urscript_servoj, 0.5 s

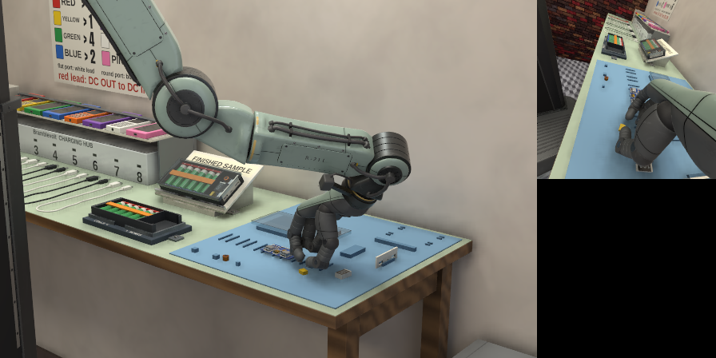R joints -21 22 57 30 -106 -104, 419 224 14, -21 -19 -96, -67 74 0, 6, tips 22 38 129, 24 75 131, 8 52 89, -13 49 80. Torso joints 800. Camera 739 -1201 596, -25 93 -28, 96 26 0
servoj([-0.3705, 0.3880, 0.9962, 0.5266, -1.8455, -1.8169])
rq_move(241)
set_thumb([0.022, 0.038, 0.129])
set_index([0.024, 0.075, 0.131])
set_middle([0.008, 0.052, 0.089])
set_ring([-0.013, 0.049, 0.080])
set_torso([0.800])

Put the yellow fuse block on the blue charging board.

servoj([-0.3832, 0.4520, 0.8310, 0.4942, -1.8051, -1.8153])
rq_move(240)
set_thumb([0.022, 0.037, 0.129])
set_ring([-0.013, 0.049, 0.079])
